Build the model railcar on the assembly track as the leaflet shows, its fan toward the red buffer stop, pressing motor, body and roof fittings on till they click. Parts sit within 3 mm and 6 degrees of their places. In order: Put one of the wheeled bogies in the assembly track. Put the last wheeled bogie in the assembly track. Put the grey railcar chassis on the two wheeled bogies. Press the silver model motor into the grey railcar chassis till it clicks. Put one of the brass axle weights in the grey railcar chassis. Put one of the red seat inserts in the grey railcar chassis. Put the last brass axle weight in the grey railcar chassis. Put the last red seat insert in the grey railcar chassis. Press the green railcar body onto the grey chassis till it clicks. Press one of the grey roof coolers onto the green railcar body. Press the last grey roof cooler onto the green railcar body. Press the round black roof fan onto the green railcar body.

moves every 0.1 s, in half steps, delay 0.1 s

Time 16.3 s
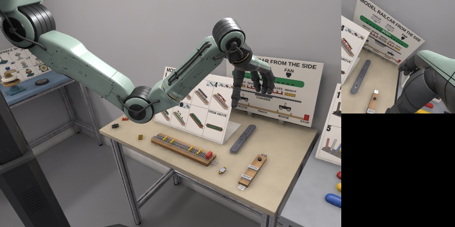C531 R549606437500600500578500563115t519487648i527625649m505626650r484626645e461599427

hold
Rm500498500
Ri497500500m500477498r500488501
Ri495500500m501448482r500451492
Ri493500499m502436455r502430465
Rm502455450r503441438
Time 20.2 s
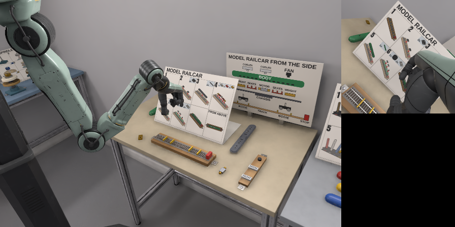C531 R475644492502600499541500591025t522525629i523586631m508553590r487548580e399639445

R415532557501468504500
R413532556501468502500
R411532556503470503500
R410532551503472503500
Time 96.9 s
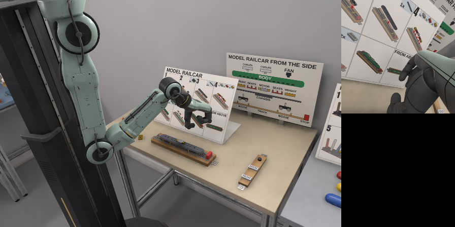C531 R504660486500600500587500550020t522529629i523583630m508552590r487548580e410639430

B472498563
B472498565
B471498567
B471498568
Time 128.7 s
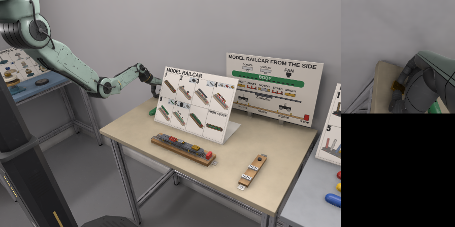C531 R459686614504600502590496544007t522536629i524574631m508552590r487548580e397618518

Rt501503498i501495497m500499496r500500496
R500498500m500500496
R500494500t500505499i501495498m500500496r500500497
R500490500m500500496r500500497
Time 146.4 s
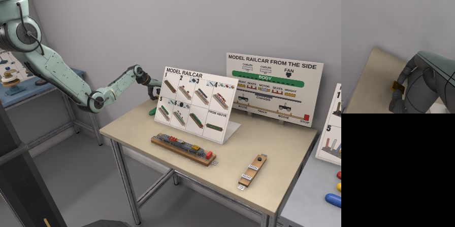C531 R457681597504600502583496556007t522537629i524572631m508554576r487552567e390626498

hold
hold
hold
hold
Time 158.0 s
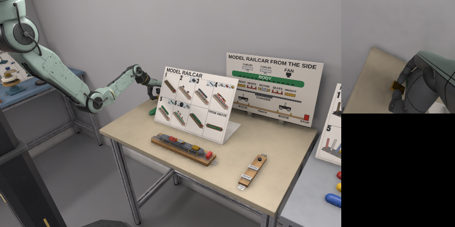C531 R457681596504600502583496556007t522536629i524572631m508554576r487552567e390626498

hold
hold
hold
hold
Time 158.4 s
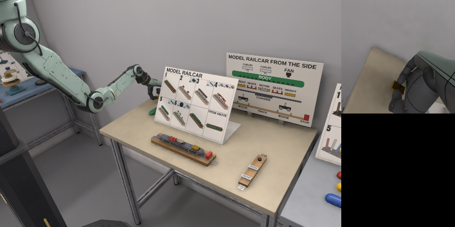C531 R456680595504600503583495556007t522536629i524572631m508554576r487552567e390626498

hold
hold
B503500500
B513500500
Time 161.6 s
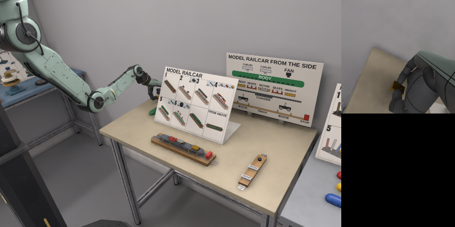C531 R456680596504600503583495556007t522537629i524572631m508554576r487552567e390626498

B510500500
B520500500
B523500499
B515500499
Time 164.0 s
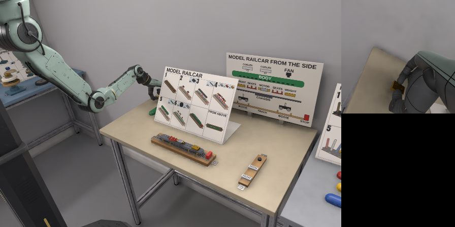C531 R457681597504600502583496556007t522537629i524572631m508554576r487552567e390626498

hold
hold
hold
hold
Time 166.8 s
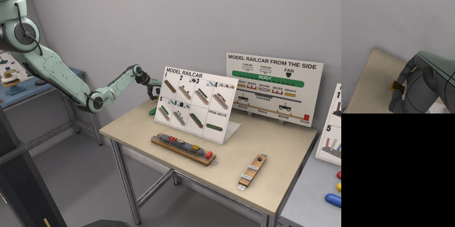C531 R456681597504600502583495556007t522537629i524572631m508554576r487552567e390626499

hold
hold
hold
hold
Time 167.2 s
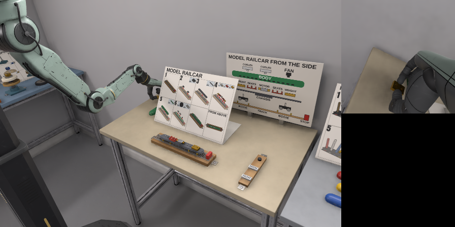C531 R456680596504600503583495556007t522537629i524572631m508554576r487552567e390626498

Rt502506498i501494497
hold
B506500500
B516500500
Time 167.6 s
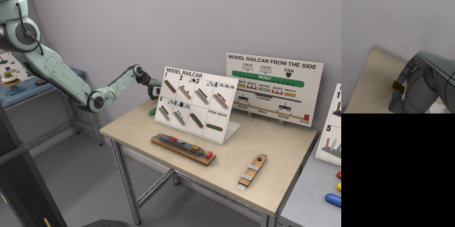C531 R456680596504600503583495556007t523537629i524572631m508554576r487552567e391626499

B523500500
B520500500
hold
hold
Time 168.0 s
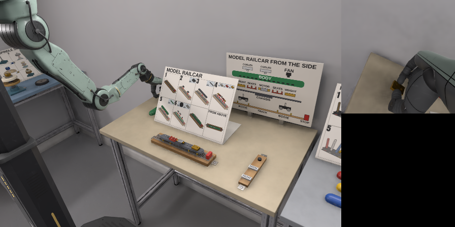C531 R462681604504600502583496556007t523537629i524572631m508554576r487552567e395626505

hold
hold
hold
hold
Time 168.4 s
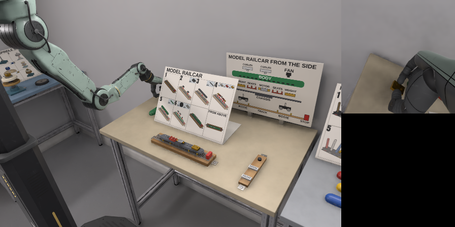C531 R461680602504600503583495556007t523537629i524572631m508554576r487552567e395626505

hold
hold
hold
hold
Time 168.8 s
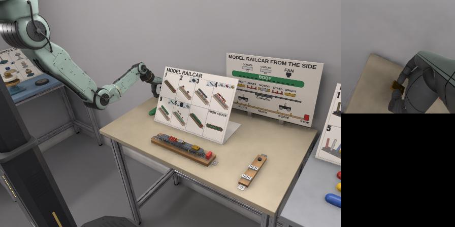C531 R461680602504600503583495556007t523537629i524572631m508554576r487552567e395626505

B498500500
B490500499
B480500498
Rt500506498 B476500498
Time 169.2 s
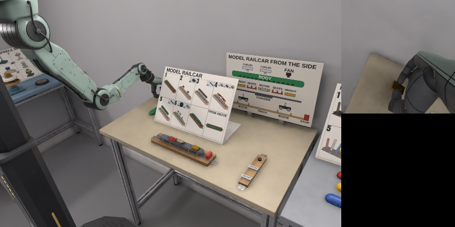C531 R460681601504600502583496556007t523537629i524572631m508554576r487552567e393626501

B483500499
hold
hold
hold
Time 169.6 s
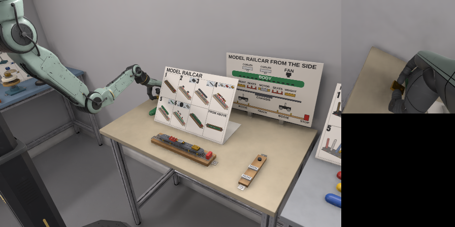C531 R456679595504600503583495556007t523537629i524572631m508554576r487552567e390626498

hold
hold
hold
hold
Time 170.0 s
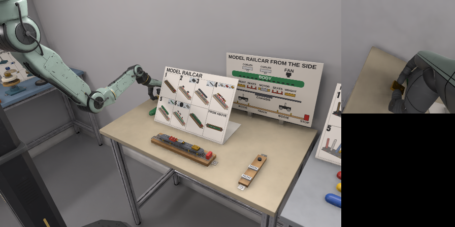C531 R456680595504600503583495556007t523537629i524572631m508554576r487552567e390626498

hold
hold
hold
B504500500
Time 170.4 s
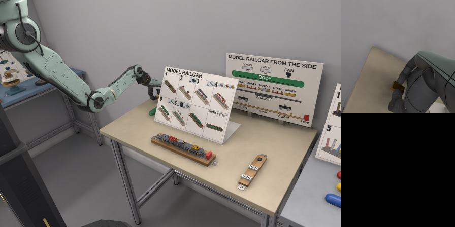C531 R456680596504600503583495556007t523537629i524572631m508554576r487552567e390626498

B513500500
B521500499
B521500499
B512500500
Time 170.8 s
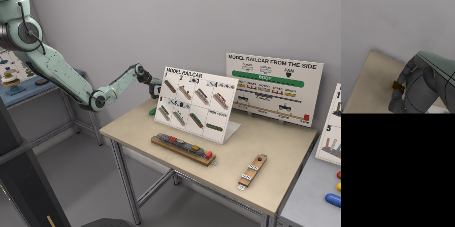C531 R461680600504600503583495555007t523537629i524572631m508554576r487552567e395626504

hold
hold
hold
hold
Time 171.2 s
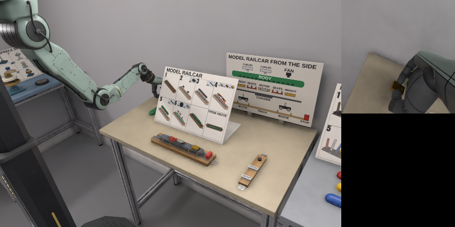C531 R461679601504600503583495556007t523537629i524572631m508554576r487552567e395626504

hold
hold
hold
hold
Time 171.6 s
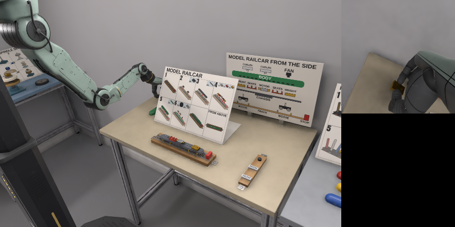C531 R462680602504600503583495556007t523537629i524572631m508554576r487552567e395626504

hold
hold
B493500500
B483500501
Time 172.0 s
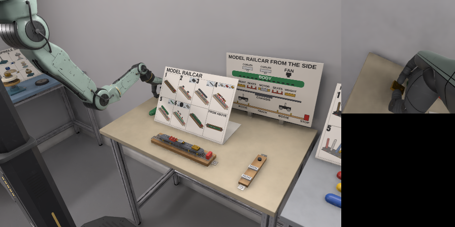C531 R461681601504600502583496556007t523537629i524572631m508554576r487552567e395626503

B477500501
B481500501
hold
hold
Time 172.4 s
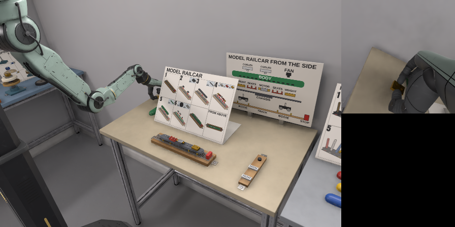C531 R455679594504600503583495556007t523537629i524572631m508554576r487552567e390626498

hold
Rt499506498
hold
hold
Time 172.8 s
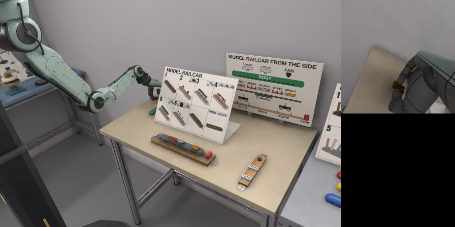C531 R456680596504600502583495556007t522537629i524572631m508554576r487552567e390626498

hold
hold
hold
hold
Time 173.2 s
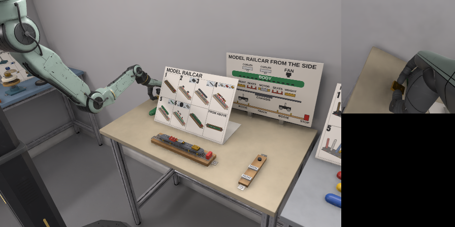C531 R456680596504600503583495556007t522537629i524572631m508554576r487552567e390626498

B502500500
B511500500
B521500499
B523500499
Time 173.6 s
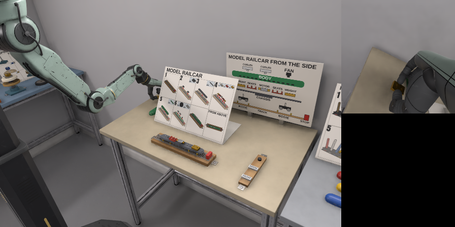C531 R459679599504600503583495556007t522537629i524572631m508554576r487552567e393626501

B514500500
hold
hold
hold
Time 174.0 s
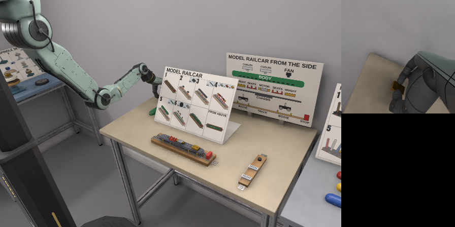C531 R461680602504600503583495556007t522537629i524572631m508554576r487552567e395626504

hold
hold
hold
hold
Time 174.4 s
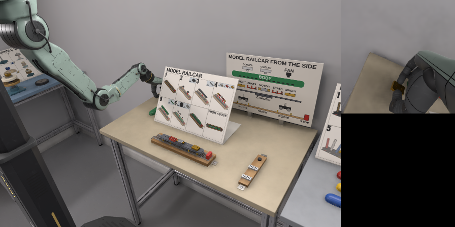C531 R462681602504600502583495556007t522537629i524572631m508554576r487552567e395626504

hold
hold
hold
B495500500
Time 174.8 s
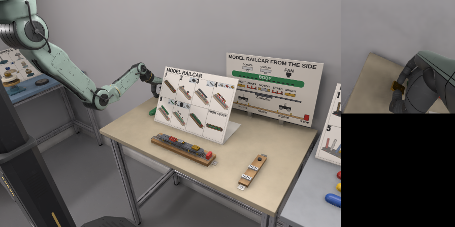C531 R461680602504600503583495556007t522537629i524572631m508554576r487552567e395626504

B485500501
B478500501
B480500501
B490500500
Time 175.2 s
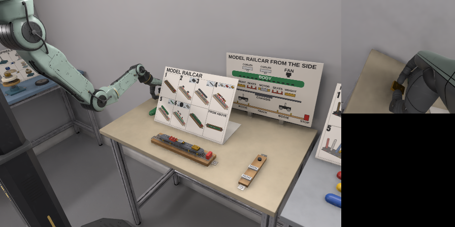C531 R457680597504600503583495556007t522537629i524572631m508554576r487552567e390626498

hold
hold
hold
hold
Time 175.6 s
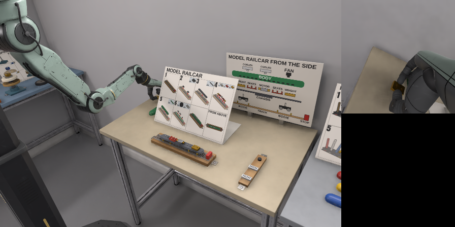C531 R457681596504600502583496556007t522537629i524572631m508554576r487552567e390626498

hold
Rt502506498
hold
hold
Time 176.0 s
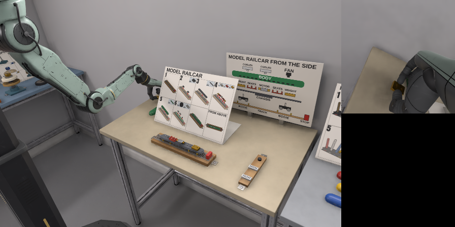C531 R456680596504600503583495556007t522537629i524572631m508554576r487552567e390626498

hold
B501500500
B508500500
B519500500
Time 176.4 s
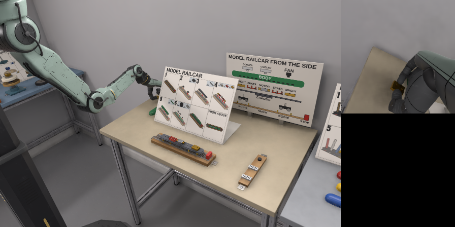C531 R456680596504600503583495556007t523537629i524572631m508554576r487552567e391626499

B524500500
B517500500
hold
hold
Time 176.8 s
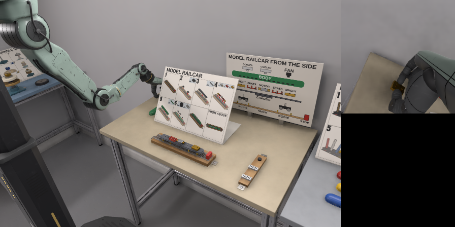C531 R462681603504600502583496556007t523537629i524572631m508554576r487552567e395626505

hold
hold
hold
hold
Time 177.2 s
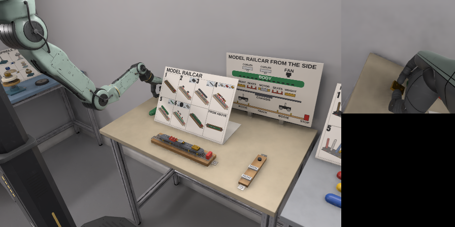C531 R461680602504600503583495556007t523537629i524572631m508554576r487552567e395626504

hold
hold
hold
hold
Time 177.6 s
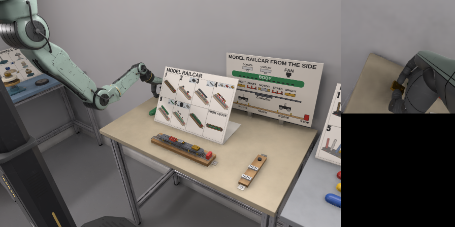C531 R461680602504600503583495556007t523537629i524572631m508554576r487552567e395626504

B497500500
B488500499
B479500498
B477500498
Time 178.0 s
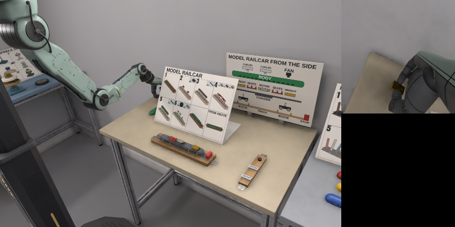C531 R460681600504600502583496556007t523537629i524572631m508554576r487552567e392626501

B485500499
hold
hold
hold
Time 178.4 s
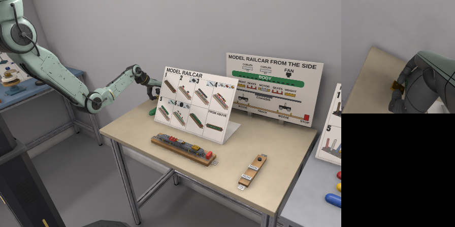C531 R456680594504600503583495555007t523537629i524572631m508554576r487552567e390626497

hold
hold
hold
hold
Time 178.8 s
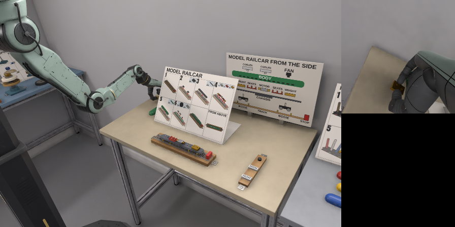C531 R456680595504600503583495555007t523537629i524572631m508554576r487552567e390626498

hold
hold
hold
B505500501
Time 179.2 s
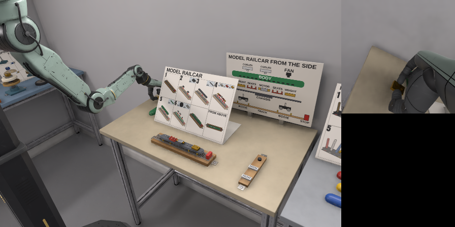C531 R457680595504600503583495555007t523537629i524572631m508554576r487552567e390626498

B516500502
Rt500506497 B524500502
B523500502
B512500502
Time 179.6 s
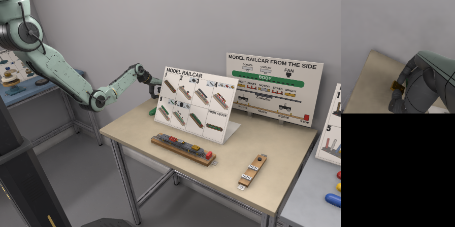C531 R460680601504600503583495556007t523537629i524572631m508554576r487552567e395626504

hold
hold
hold
hold
